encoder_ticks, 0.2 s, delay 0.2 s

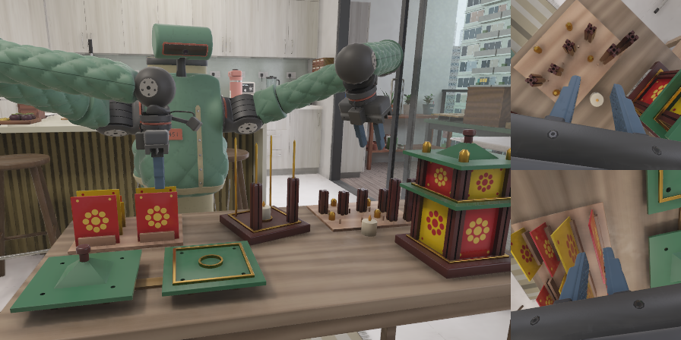R joints 115 40 -108 117 -74 81 -14, 666 -102 908, 0 0 -100, 100 -6 0, 20. L joints 129 53 -123 106 102 -109 -20, 702 414 985, -20 41 -89, 90 44 0, 39. Torso joints 460. Camera 1490 -108 1115, -94 26 -22, 27 96 1
3356,2503,824,3374,1209,2967,1885,20,3513,2650,646,3251,3210,809,1825,39,460

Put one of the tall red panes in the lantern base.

3357,2504,824,3374,1209,2967,1884,20,3528,2725,630,3282,3085,848,1588,39,460
